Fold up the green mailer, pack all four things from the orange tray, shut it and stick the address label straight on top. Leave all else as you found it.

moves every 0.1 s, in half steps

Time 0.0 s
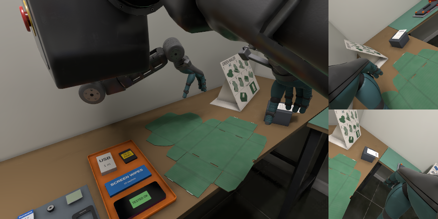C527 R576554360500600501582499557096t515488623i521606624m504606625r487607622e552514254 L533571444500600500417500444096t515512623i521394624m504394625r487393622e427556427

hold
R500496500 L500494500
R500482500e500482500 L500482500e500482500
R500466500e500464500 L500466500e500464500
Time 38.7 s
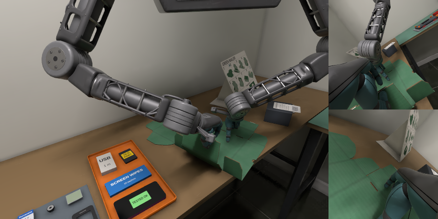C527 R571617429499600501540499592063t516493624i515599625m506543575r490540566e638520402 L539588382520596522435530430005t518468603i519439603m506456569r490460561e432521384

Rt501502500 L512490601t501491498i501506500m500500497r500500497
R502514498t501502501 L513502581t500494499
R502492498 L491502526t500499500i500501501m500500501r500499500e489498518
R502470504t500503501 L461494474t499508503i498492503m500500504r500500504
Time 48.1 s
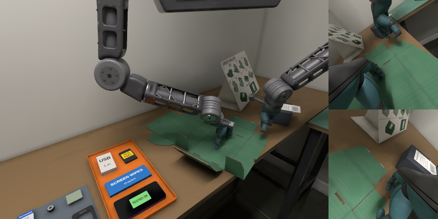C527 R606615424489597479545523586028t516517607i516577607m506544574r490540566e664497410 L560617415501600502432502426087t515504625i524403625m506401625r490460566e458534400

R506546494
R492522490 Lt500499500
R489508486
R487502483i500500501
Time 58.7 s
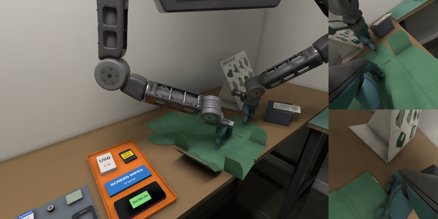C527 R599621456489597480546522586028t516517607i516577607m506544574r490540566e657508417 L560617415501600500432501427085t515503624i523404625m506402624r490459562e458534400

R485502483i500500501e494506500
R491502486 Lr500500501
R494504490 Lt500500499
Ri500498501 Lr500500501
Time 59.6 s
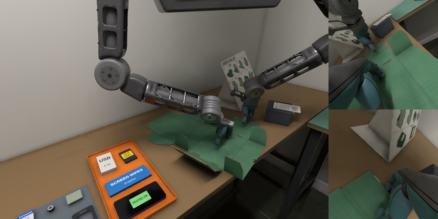C527 R598620455489598481546522586029t516517607i516579608m506544574r490540566e656508417 L560617415501600501432501427085t515503624i523404625m506402624r490459564e458534400

R494480490i501495500
R493474488500500500500i501494499
R491470488i501493498
R489462484500500500500i501492498
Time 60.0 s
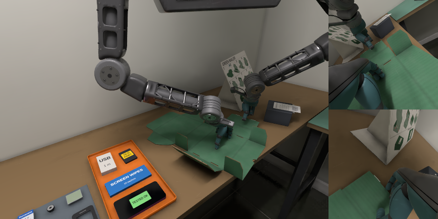C527 R598615454490598481546521586030t516517607i515580609m506544574r490540566e658506417 L560617415501600501432501427085t515503624i523404625m506402624r490459564e458534400

R485454477500500500500
R475444469500500500500i502491498
R468436461500500500500i502491497
R458430450502498498500i501491497e507490488
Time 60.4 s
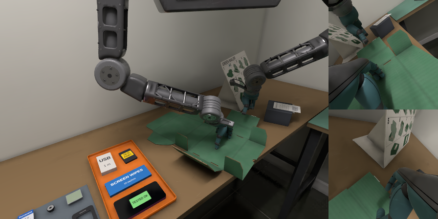C527 R595606451490598482546520586028t516517607i516576608m506544574r490540566e661502415 L560617415501600501432501427085t515503624i523404625m506402624r490459564e458534400

R452430448i500501500
R446436444504500498500i499505502
R441446435
R439460433504500498500
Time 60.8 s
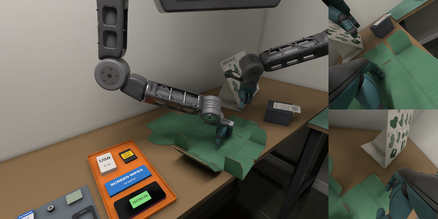C527 R584592440491598485546518587027t516517607i516575607m506544574r490540566e659504409 L560617415501600500432501427085t515503624i523404625m506402624r490459564e458534400

R437474433i500501500
R435490431502500498500
R441496437502500498500e452534460
R467478465502500498500
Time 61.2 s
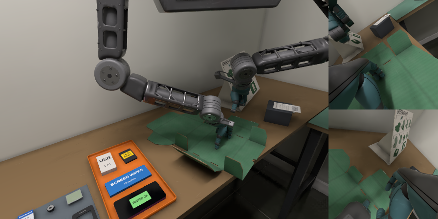C527 R570587424493599487546515587028t516517607i516576608m506544574r490540566e649511399 L560617415501600500432501427085t515503624i523404625m506402624r490459564e458534400

R498456498
R512464510
R506486506
hold
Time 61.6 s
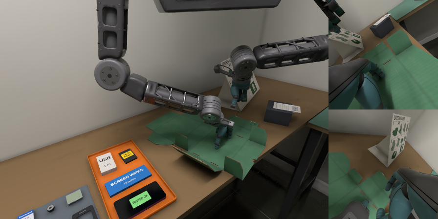C527 R570581424494599487547514587028t516517607i516576608m506544574r490540566e650509399 L560617415501600501432501427085t515503624i523404625m506402624r490459564e458534400

hold
R523516519
R548532540498500502500
R564538559496500502500
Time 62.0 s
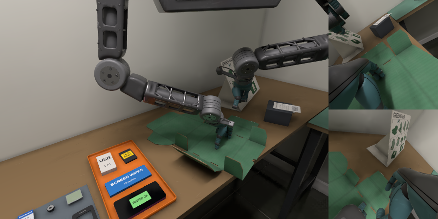C527 R575584428493599487546515587028t516517607i516576608m506544574r490540566e654507402 L560617415501600500432501427085t515503624i523404625m506402624r490459564e458534400

R563538567496500504500
R561540571496500504500e538470556
R561542569496500502500
R559546567496500502500
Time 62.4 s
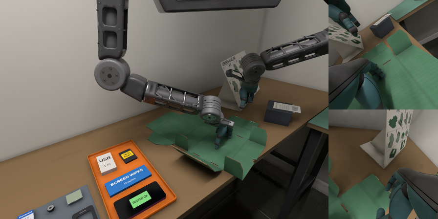C527 R586591440491598484546518587028t516517607i516576608m506544574r490540566e661501413 L560617415501600501432501427085t515503624i523404625m506402624r490459564e458534400

R555554562496500502500
R549564560496500502500
R544572552
R532582537498500502500
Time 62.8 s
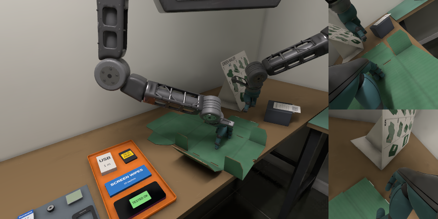C527 R597604453490598481546522586028t516517607i516576608m506544574r490540566e663500418 L560617415501600501432501427085t515503624i523404625m506402624r490459564e458534400

R523586525
R510564510e478530503
R500534502
R496520496
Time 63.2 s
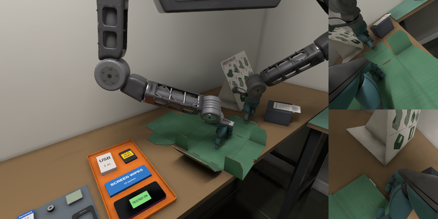C527 R601619458489597480545523586028t516517607i516576608m506544574r490540566e658506419 L560617415501600501432501427085t515503624i523404625m506402624r490459564e458534400

R494518494
R492512492
R489506488
R483506481i500501501
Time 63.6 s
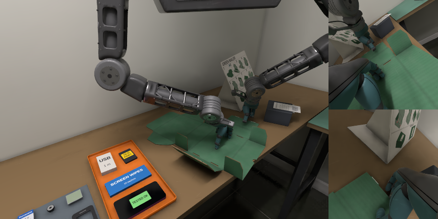C527 R600621457490598481546522586028t516517607i516576607m506544574r490540566e657508418 L560617415501600501432501427085t515503624i523404625m506402624r490459564e458534400

R483506479
R489504484
hold
hold
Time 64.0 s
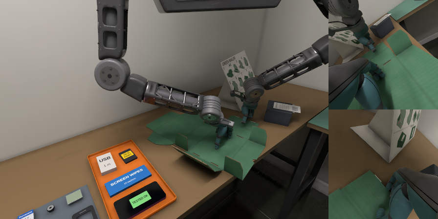C527 R598621455490598481546521586029t516517607i516578607m506544574r490540566e656509417 L560617415501600501432501427085t515503624i523404625m506402624r490459564e458534400

Ri500498502
hold
R496504490i500497502
R497502488
R497500488i500497501
R496498490
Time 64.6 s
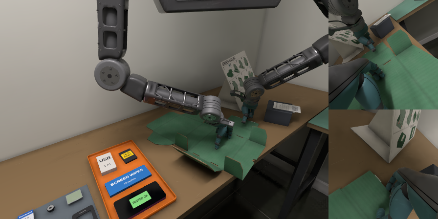C527 R598620455490598481546521586029t516517607i516579609m506544574r490540566e656508416 L560617415501600501432501427085t515503624i523404625m506402624r490459564e458534400

R496496490i501495500
R496492490i501495499
R496488490i501494499
R494486490i501494498
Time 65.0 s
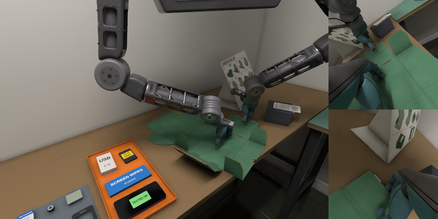C527 R598618455490598481546522586029t516517607i516579609m506544574r490540566e657507417 L560617415501600501432501427085t515503624i523404625m506402624r490459564e458534400

R493480488i501494498
R491474486i501494498
R487468481i501494499
R483464479
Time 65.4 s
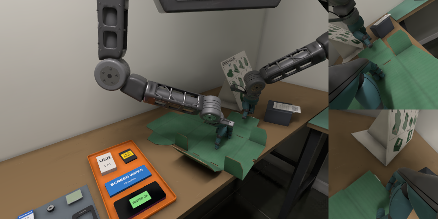C527 R597612453489598481546522586029t516517607i516578607m506544574r490540566e659505416 L560617415501600501432501427085t515503624i523404625m506402624r490459564e458534400

R481462475
R481464475i501494499
R487478481
R493492488i500495499
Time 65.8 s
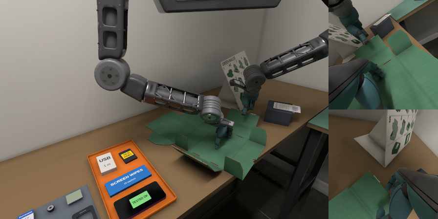C527 R594606451489598481546522586028t516517607i517576607m506544574r490540566e661503415 L560617415501600501432501427085t515503624i523404625m506402624r490459564e458534400

hold
Ri500496500
R496498490e500500506
R489484484500500498500
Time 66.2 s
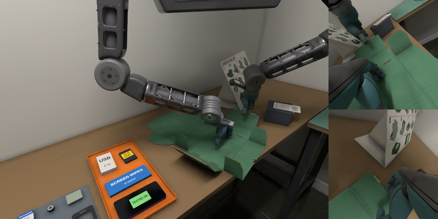C527 R594605450490598481546522586028t516517607i516575607m506544574r490540566e661503416 L560617415501600501432501427085t515503624i523404625m506402624r490459564e458534400

R481468475504500498500i500497500
R470454463504500498500
R462448454502500498500
R450446444502500498500i500498500
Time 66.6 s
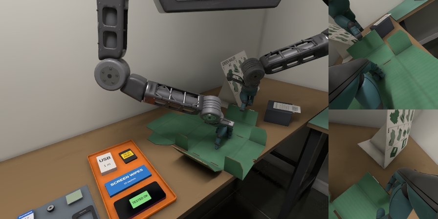C527 R589597445491598484546519587027t516517607i516575608m506544574r490540566e661502413 L560617415501600501432501427085t515503624i523404625m506402624r490459564e458534400

R443448436502500498500
R439456431504500498500i500499500
R435468429e460530456
R433486427502500498500i500500499e452534456
